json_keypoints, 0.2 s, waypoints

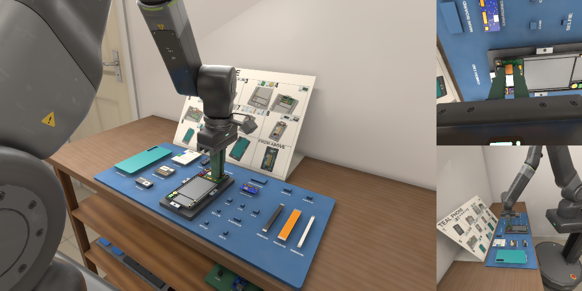R 530 37 50, 0 0 -100, -100 10 0, 11. Camera 44 -223 384, 80 43 -43, 48 -88 1
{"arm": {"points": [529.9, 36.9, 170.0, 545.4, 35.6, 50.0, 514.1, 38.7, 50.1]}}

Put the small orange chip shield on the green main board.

{"arm": {"points": [529.6, 37.5, 166.3, 543.4, 35.8, 46.3, 516.0, 38.5, 46.3]}}
